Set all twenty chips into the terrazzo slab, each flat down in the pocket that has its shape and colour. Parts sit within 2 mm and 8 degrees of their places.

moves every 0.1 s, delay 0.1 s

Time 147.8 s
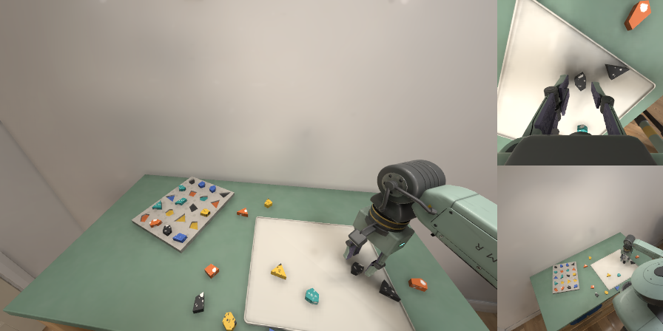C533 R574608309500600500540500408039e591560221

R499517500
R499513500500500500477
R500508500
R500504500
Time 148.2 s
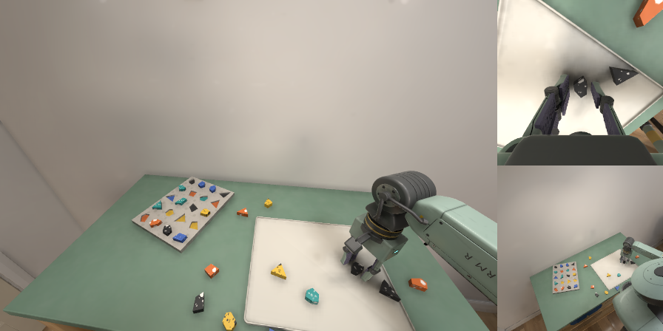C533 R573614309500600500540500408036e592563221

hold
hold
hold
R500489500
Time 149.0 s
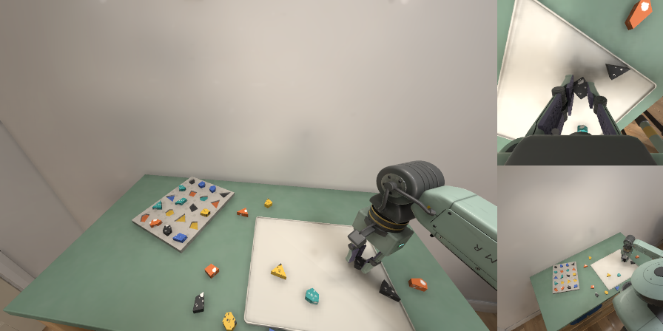C533 R573607309500600500540500408022e592560221

R500511500
R500514500
R500511500
R500506500
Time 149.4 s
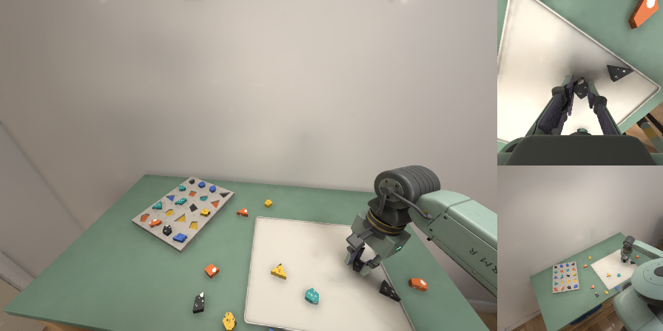C533 R573611309500600500540500408022e592561221

hold
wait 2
R500501500
R500502500
R500503500
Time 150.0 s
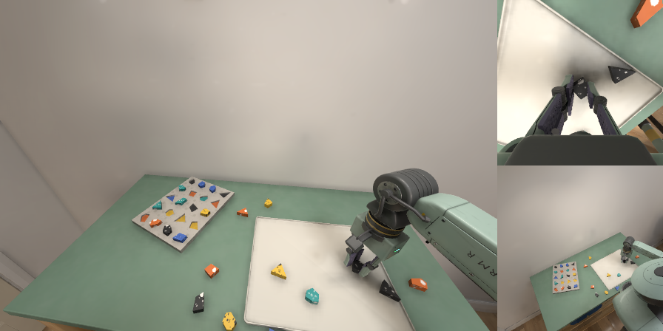C533 R573612309500600500540500408022e592562221

R500504500
R500504500
R500503500
R500503500
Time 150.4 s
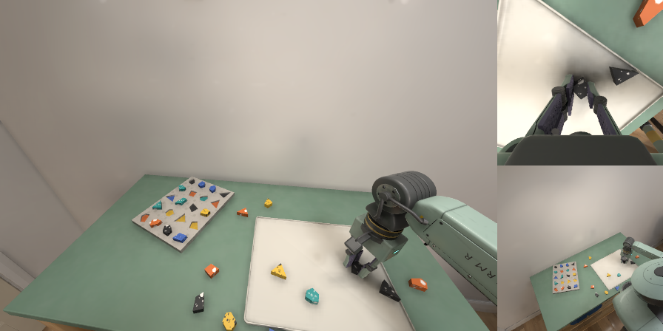C533 R573614309500600500540500408022e592563221

hold
R500502500
R500502500
R500500500
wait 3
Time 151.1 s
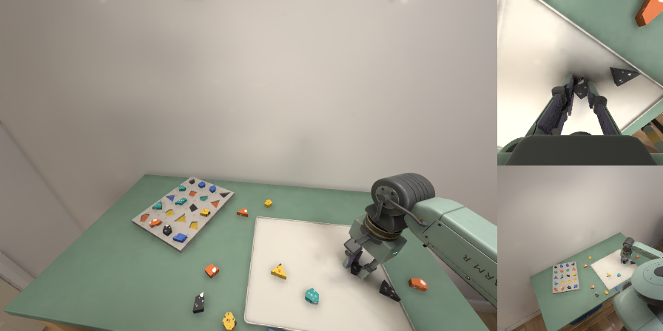C533 R573615309500600500540500408022e592563221

hold
hold
R500499500500500500517
hold
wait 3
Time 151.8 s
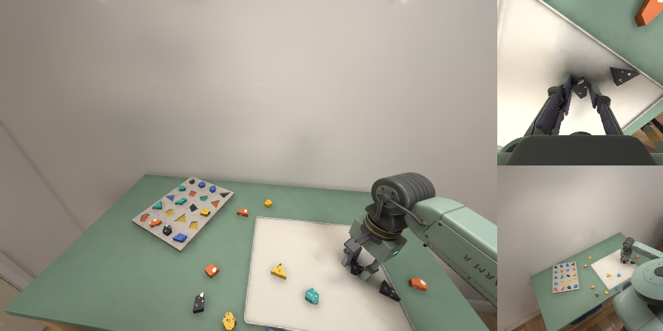C533 R573614309500600500540500408035e592563221

hold
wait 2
R500493500
R500487500
R500485500
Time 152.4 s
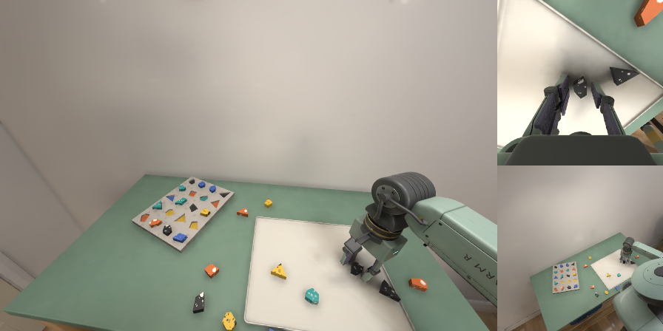C533 R573613309500600500540500408039e592563221

R500487500
R500491501
R500496501
hold
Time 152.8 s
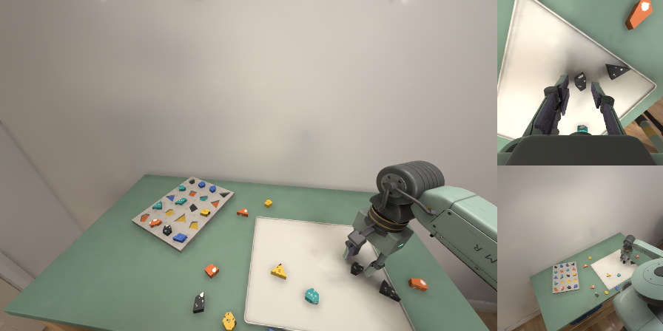C533 R573608309500600500540500408039e592560221

hold
hold
R500507499
R500513499
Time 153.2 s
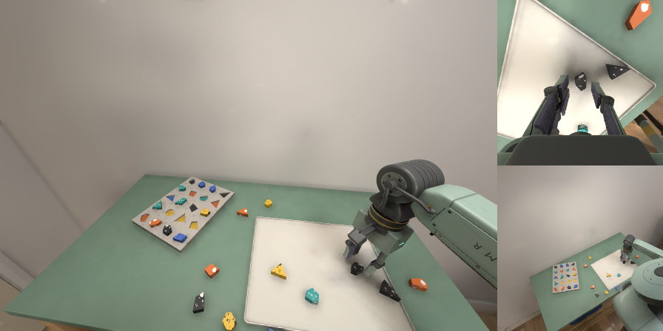C533 R574608309500600500540500408039e592560221

R500514499
R500512500500500500477
R500508500
R500504500
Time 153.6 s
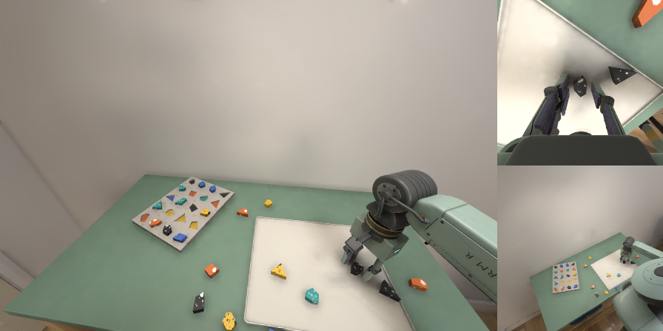C533 R574614309500600500540500408038e592563221

hold
hold
hold
hold
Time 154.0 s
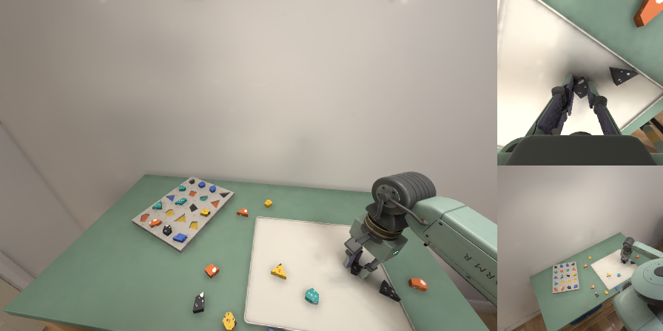C533 R574614309500600500540500408022e592563221

hold
R500490500
R500480500
R500480500
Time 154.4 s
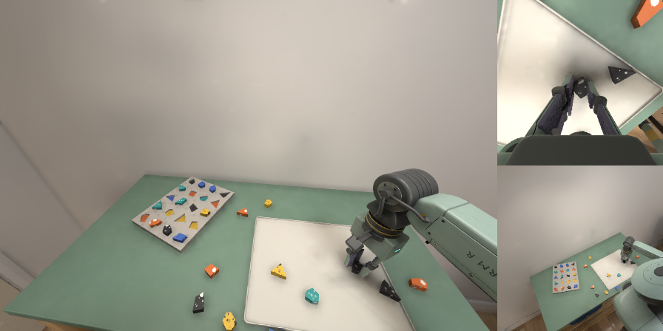C533 R574611309500600500540500408022e592562221

R500487500
R500500500
R500510500
R500513500
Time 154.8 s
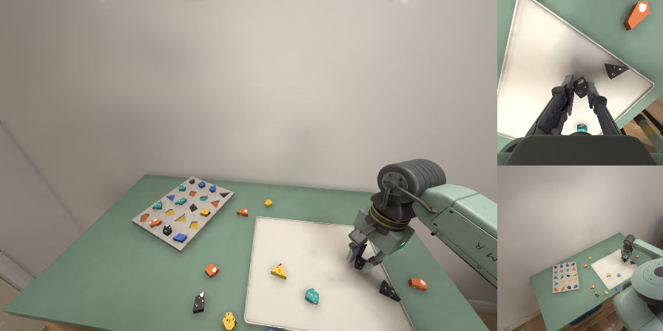C533 R574608309500600500540500408022e592560221

R500510500
R500505500
R500502500
hold
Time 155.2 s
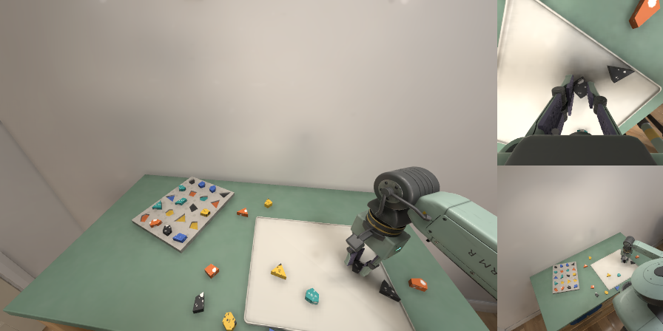C533 R574611309500600500540500408022e592562221

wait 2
R500501500
R500503500
R500504500
R500504500
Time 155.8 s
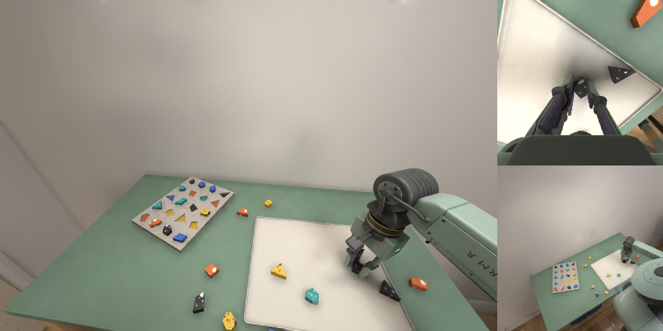C533 R574612309500600500540500408022e592562221

R500504500
R500503500
R500502500
R500502500
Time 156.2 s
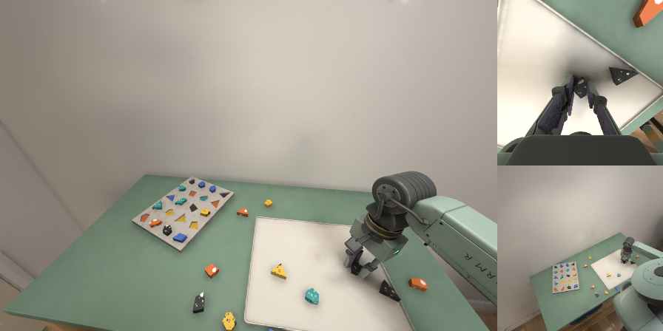C533 R574614309500600500540500408022e592563221

R500502500
R500500500
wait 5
R501499500500500500517
hold
hold
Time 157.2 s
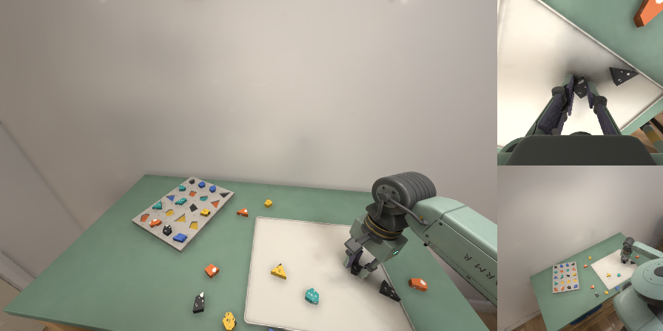C533 R574614309500600500540500408024e592563221

hold
hold
hold
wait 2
R499494500
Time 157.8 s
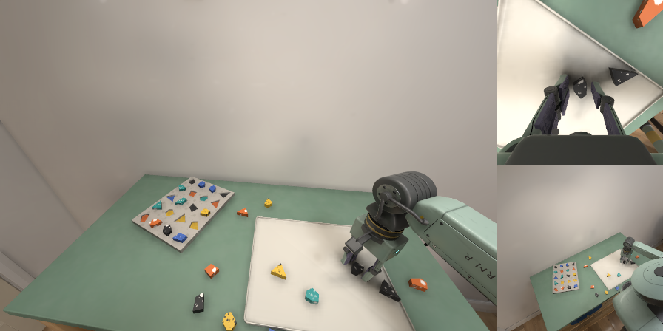C533 R574614309500600500540500408039e592563221

R499488500
R500486500
R500488500
R500492500
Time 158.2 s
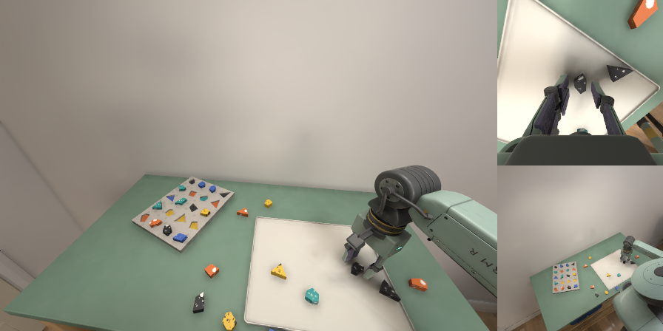C533 R574610309500600500540500408039e592561221

hold
hold
hold
hold
R500506500
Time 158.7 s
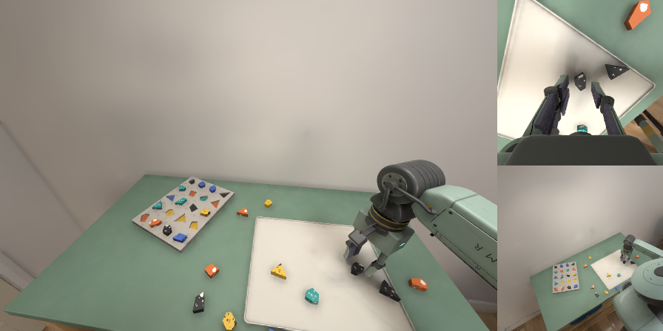C533 R574608309500600500540500408039e592560221

R500513500
R500515500
R500512500500500499477
R500507500
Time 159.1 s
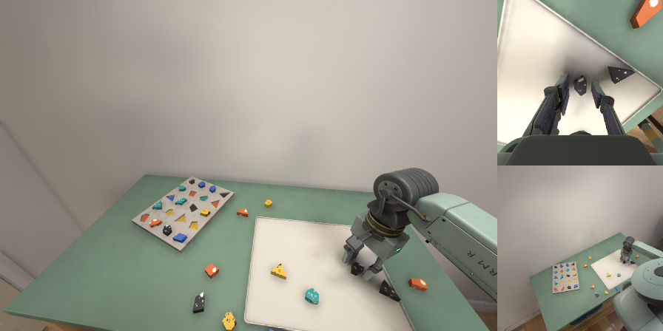C533 R574613309500600500540500408039e592563221

R500503500
hold
hold
hold
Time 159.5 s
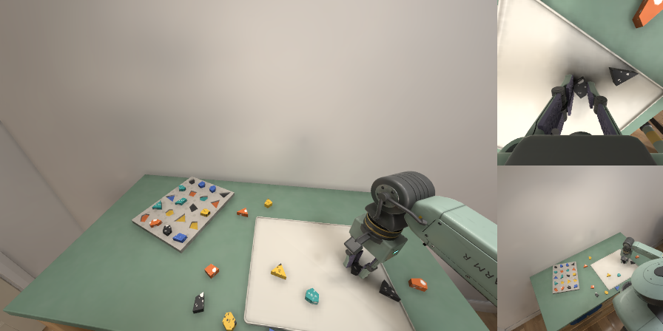C533 R574614309501600500540499408022e592563221

R500490500
R500480500
R500480500
R500488500
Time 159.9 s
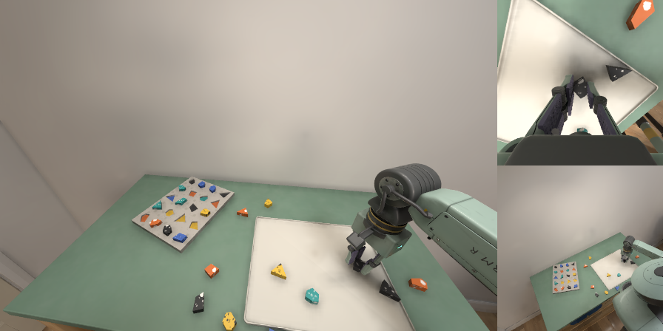C533 R574608309501600500540500408022e592561221

R500500500
R500509500
R500512500
R500511500
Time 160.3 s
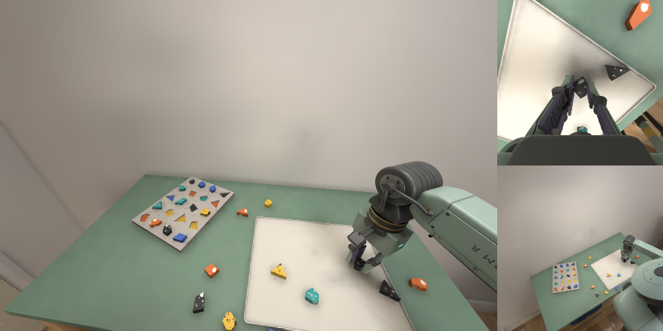C533 R574609309501600500540499408022e592561221

hold
hold
R500500500
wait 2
R500502500
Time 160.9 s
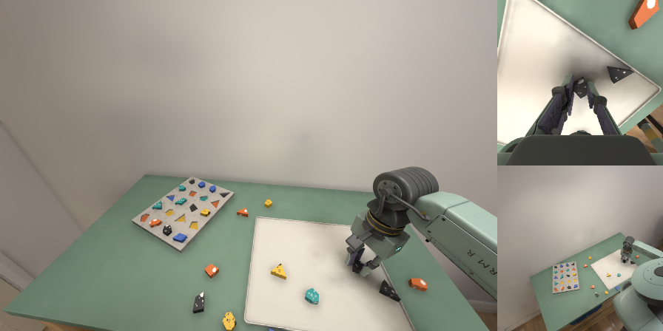C533 R574611309501600500540499408022e592562221

R500503500
R500504500
R500504500
R500504500
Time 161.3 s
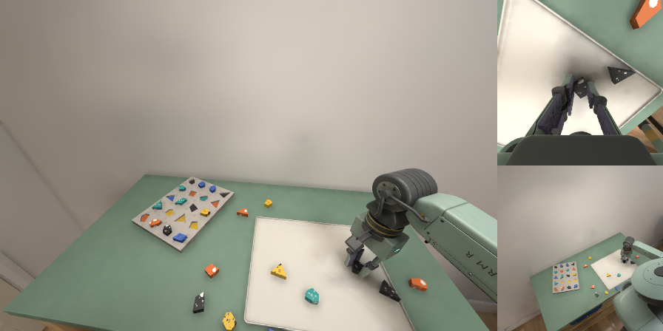C533 R574613309501600500540499408022e592563221

R500503500
R501502500
R501502500
R500502500
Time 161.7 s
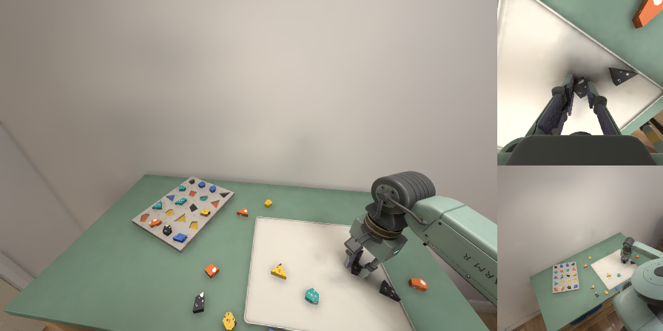C533 R574614309501600500540499408022e592563221

R500500500
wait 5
R500499500500500500517
hold
hold
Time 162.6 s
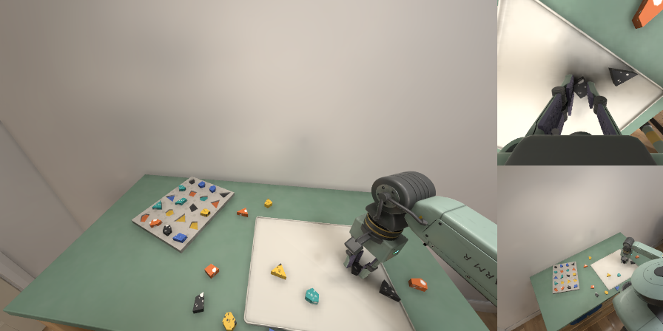C533 R574614309501600500540499408023e592563221

hold
hold
hold
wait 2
R500495500
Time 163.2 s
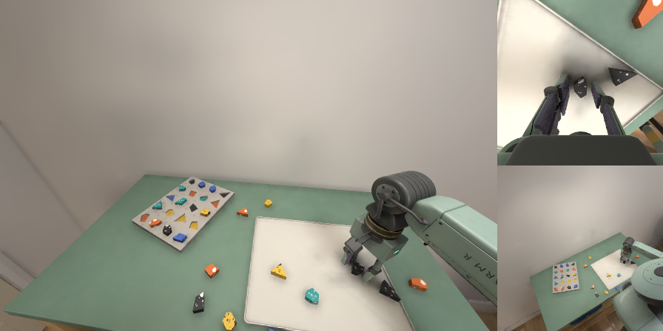C533 R574614309501600500540499408039e592563221

R500490500
R500489500
R500491500
R500494500
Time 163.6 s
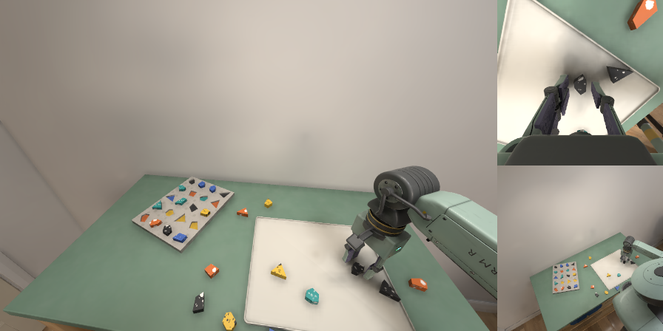C533 R574610309501600500540499408039e592562221

R500497500
hold
hold
R500501500
hold
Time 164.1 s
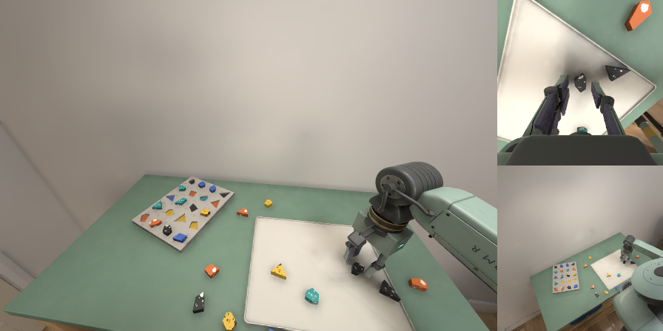C533 R574609309501600500540499408039e592561221

hold
hold
R499506500500500501500
R499511500
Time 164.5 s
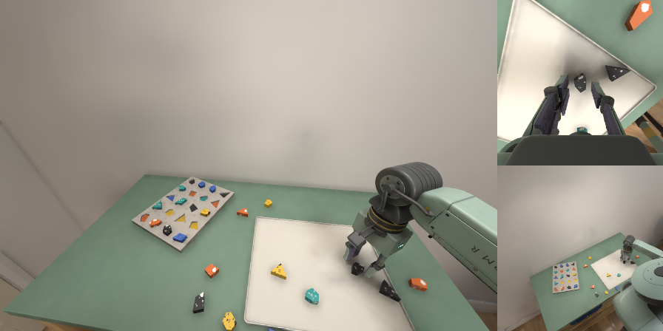C533 R574609309501600500540500408039e592561221

R500512500
R500511500501500500477
R500507500
R500503500
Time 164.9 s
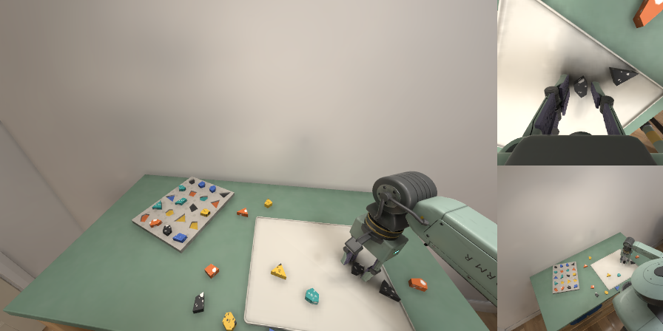C533 R574614309500600500540500408036e592564221

R500501500
hold
hold
R500489500
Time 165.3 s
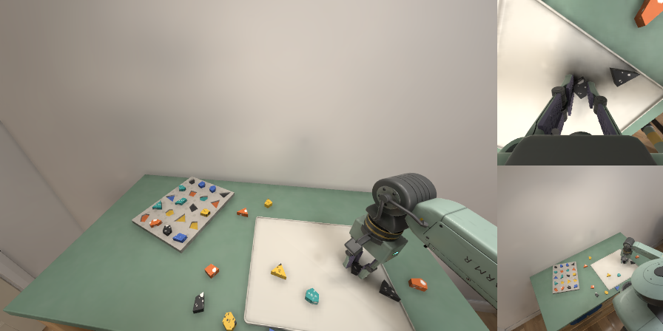C533 R574615309500600500540500408022e592564221

R500479500
R500479500
R500487500
R500500500
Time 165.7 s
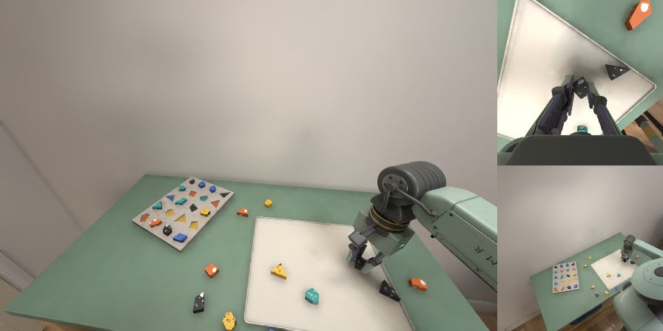C533 R574607309500600501540501408022e592561221

R500511501
R500514501
R499511500
R500505499
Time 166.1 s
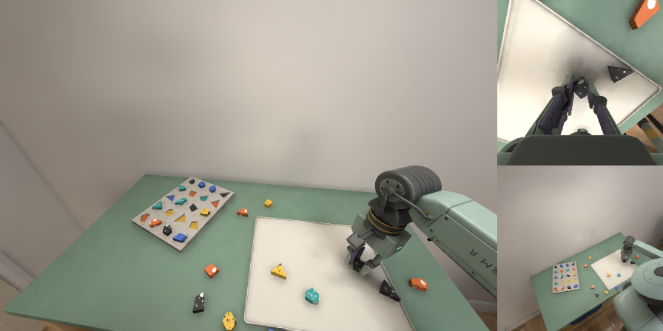C533 R574611309500600500540500408022e592563221

R500501500
hold
R500500500
hold
R500502500
R500503500
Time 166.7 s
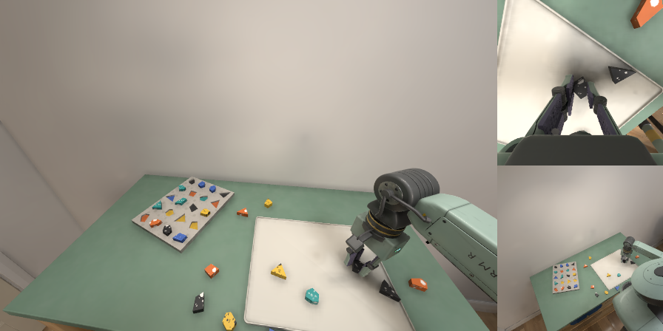C533 R574612309500600500540500408022e592563221

R500504500
R500504500
R500504500
R500503500
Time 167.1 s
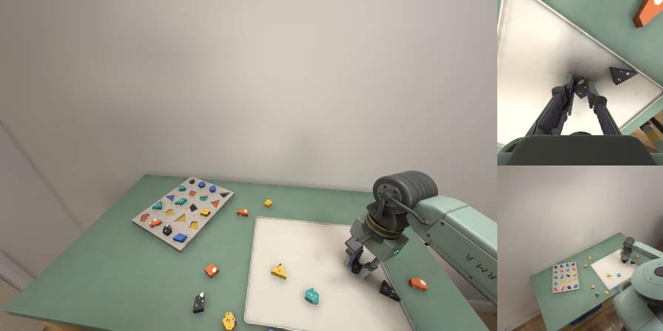C533 R574614309500600500540500408022e592564221

R501502500
R501502500
R500502500
R500500500
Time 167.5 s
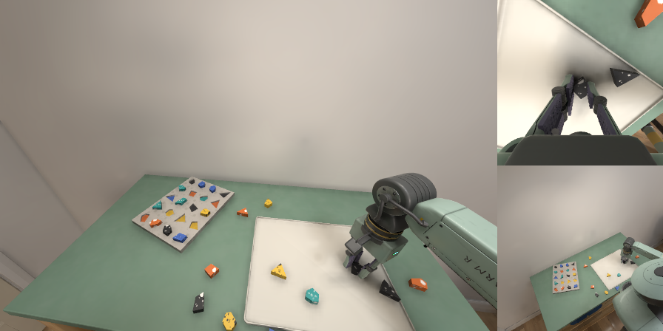C533 R574615309500600501540501408022e592565221

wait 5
R500499500500500500517
hold
hold
hold
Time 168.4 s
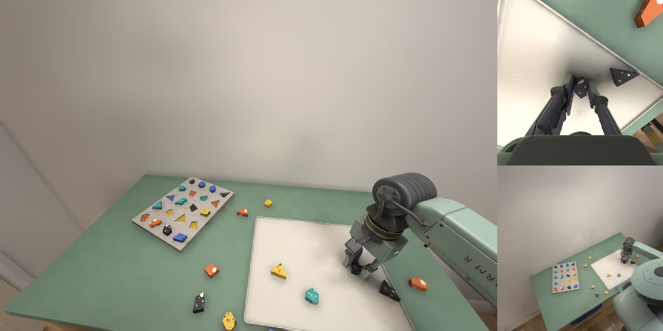C533 R574614309500600500540500408028e592565221

hold
hold
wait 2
R501499501502500495500
R502498501504500490500
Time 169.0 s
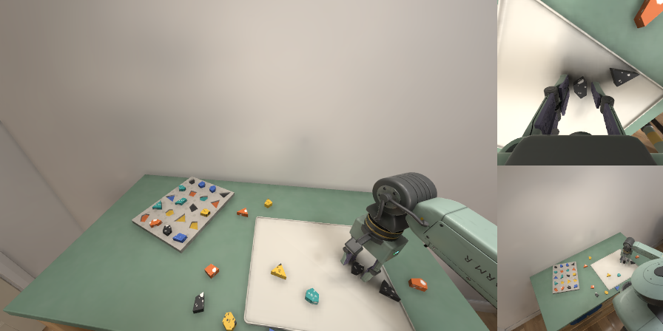C533 R574614309500600500540500408039e592565221

R501498500503500492500
R500499500502500496476
R500499500
R500498500
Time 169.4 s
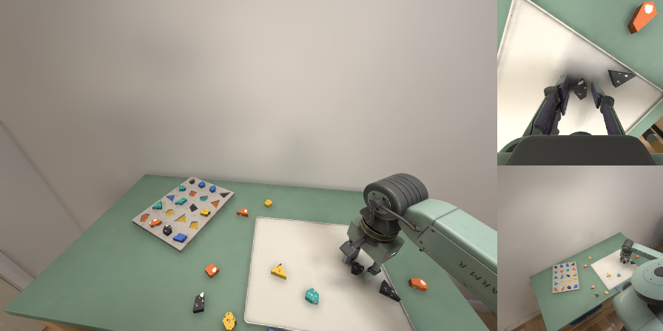C533 R574614309511599505540500408038e592562219

hold
hold
hold
R500491500
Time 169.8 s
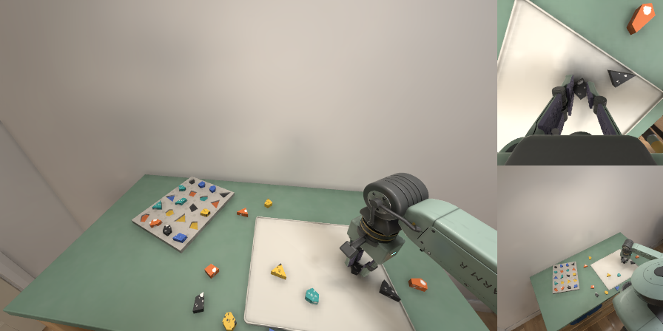C533 R574613309511599505540500408021e592562219

R499482501500500500493
R497478503500499500504
R492480505500497500500
R482486512500494500500
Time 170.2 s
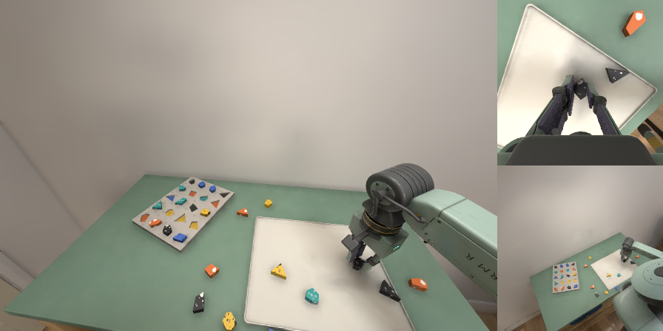C533 R574607310511599505540501409021e591559220

R471492520500491500500
R462497527500488500500
R457499530500487500500
R455500531500487500500
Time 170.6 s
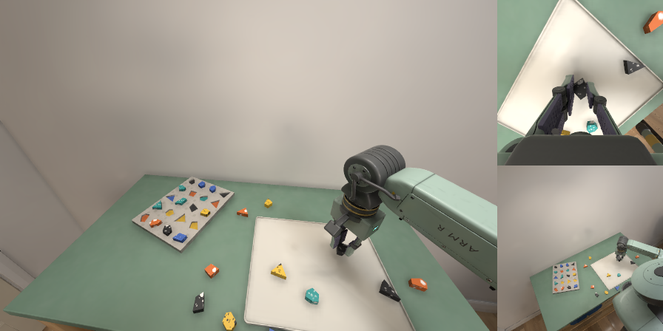C533 R562603317510599507552500414021e592555232

R455500531500487500500
R456500531500488500500
R455500531501487501500
R455500531501487501500
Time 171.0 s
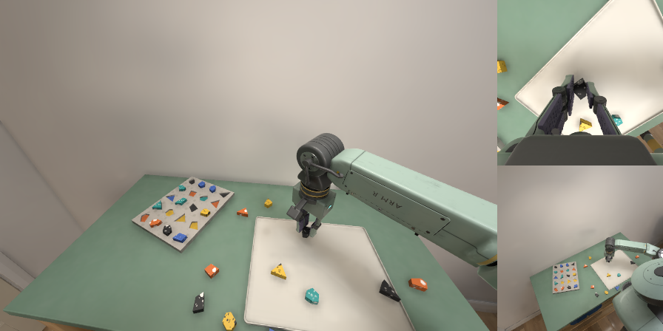C533 R543603331510599507567499426021e590552254

R455500531501487500500
R454500532500487500500
R454500532500487501500
R456500530501487501500
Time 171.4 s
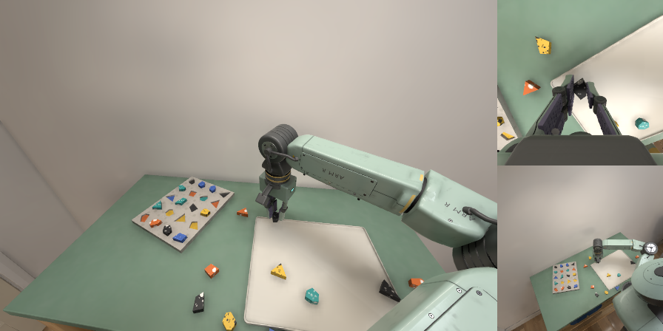C533 R523603345508599509581499441021e583550277

R455500530501487500500
R455500531501487500500
R456500531501487500500
R455500531501487501500
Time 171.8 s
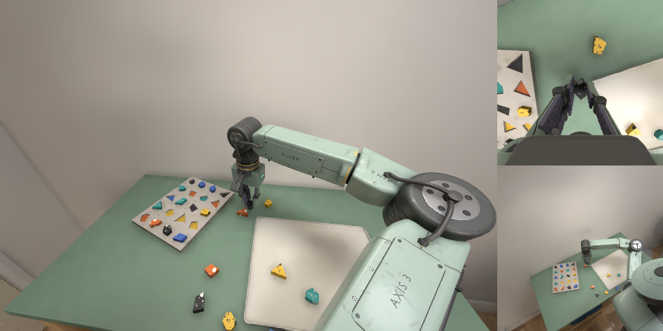C533 R503603358506599510590499457021e570550296

R455500531501488501500
R456500531501488500500
R455499532501487500500
R456500531501487500500
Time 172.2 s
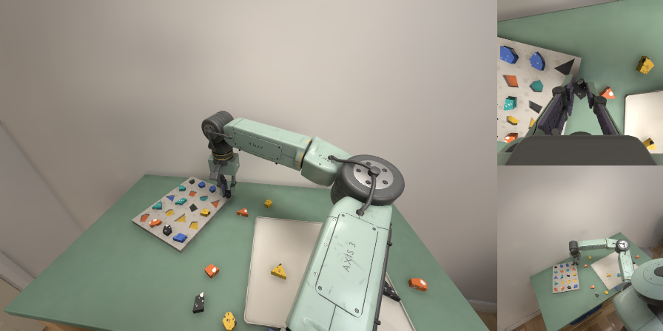C533 R483603372503599511597499475021e553551312

R456500531501487501500
R456500532501487501500
R456501532501487500500
R456503531501487500500
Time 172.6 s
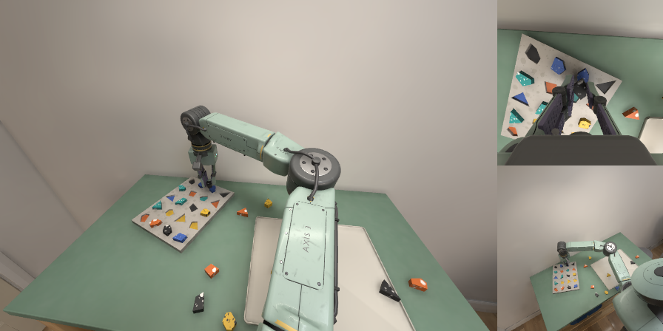C533 R464603385501599511600500495021e533554323

R460506528502488500500
R469511523502490501500
R479513516501493500500
R489511510501496500500
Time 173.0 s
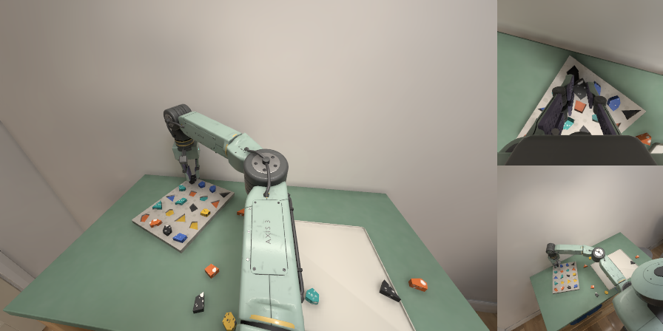C533 R446605397499599511599500513021e512558328

R497507504
R501504501
hold
hold
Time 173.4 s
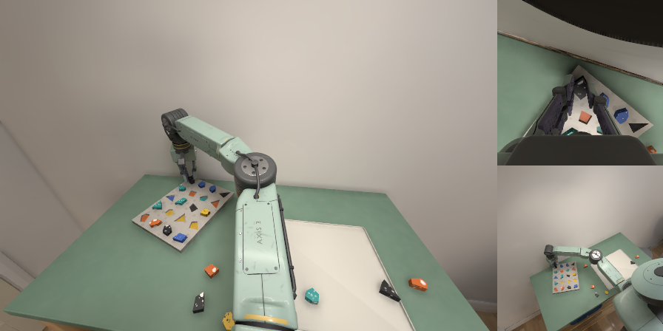C533 R443609399498599512599500516021e507560329

hold
hold
R500502500
R500504500
R500505500
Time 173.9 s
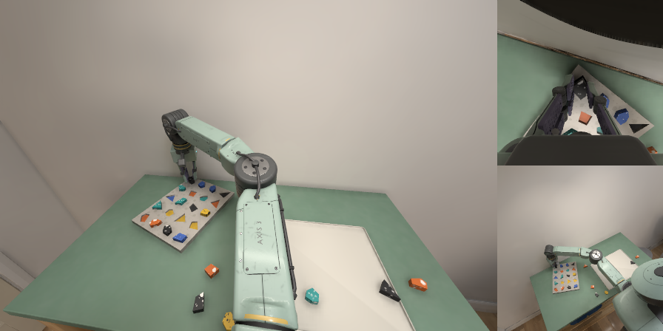C533 R443609399498599512599500516021e508560329

R500504500
R500504500
R500504500
hold
hold
